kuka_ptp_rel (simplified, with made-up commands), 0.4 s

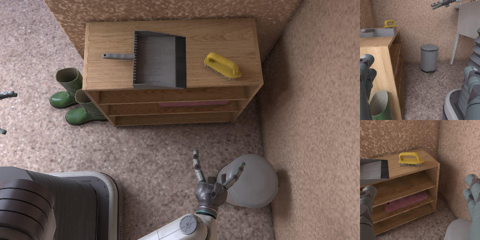R joints -25 -9 77 123 91 -56 31, 194 -677 814, 90 -31 -31, -34 -94 -3, 126, tips 0 -75 146, 12 74 147, -12 74 147. L joints 13 16 -10 79 102 -91 -14, 429 90 662, -15 -99 -7, -99 15 -6, 126, tips 0 75 145, 12 -74 147, -12 -74 147. Torso joints 208. Camera 88 -535 1676, 27 -3 -96, -4 -100 2

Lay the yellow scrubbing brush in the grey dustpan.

R: PTP_REL {A1 0.26, A2 -0.24, A3 1.03, A4 -0.10, A5 3.49, A6 0.09, A7 -1.09}
L: PTP_REL {A1 -0.39, A2 0.53, A3 0.82, A4 4.17, A5 0.05, A6 0.30, A7 0.95}
SET_torso({t1 -35.0})
